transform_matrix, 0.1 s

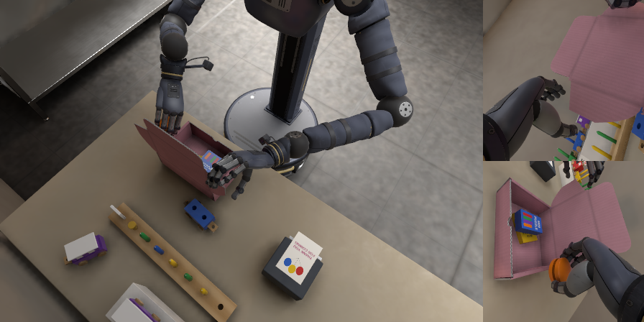R 585 -37 137, 38 -17 -91, 61 78 11, 49, tips 16 15 124, 21 77 126, 4 79 126, -12 71 121, -27 74 109. L 662 241 199, 92 2 -39, -31 62 -72, 70, tips 15 -4 125, 21 -89 125, 4 -89 125, -12 -89 122, -27 -90 109. Base. Camera 863 446 898, -37 -27 -89, -61 79 1
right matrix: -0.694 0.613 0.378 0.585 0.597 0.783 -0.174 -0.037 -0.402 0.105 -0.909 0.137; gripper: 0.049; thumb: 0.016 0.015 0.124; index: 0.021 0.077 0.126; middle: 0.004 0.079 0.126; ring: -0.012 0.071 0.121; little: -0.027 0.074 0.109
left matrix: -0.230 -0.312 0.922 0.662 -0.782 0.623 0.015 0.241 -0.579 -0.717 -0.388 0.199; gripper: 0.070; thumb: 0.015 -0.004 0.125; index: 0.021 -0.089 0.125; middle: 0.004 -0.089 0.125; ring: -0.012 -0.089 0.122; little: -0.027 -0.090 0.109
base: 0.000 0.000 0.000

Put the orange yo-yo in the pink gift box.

right matrix: -0.643 0.675 0.362 0.586 0.652 0.730 -0.204 0.005 -0.402 0.105 -0.910 0.130; gripper: 0.034; thumb: 0.016 0.032 0.121; index: 0.020 0.068 0.124; middle: 0.004 0.071 0.124; ring: -0.012 0.072 0.122
left matrix: -0.231 -0.311 0.922 0.663 -0.783 0.622 0.014 0.241 -0.578 -0.718 -0.387 0.199; index: 0.021 -0.088 0.125; little: -0.027 -0.091 0.109
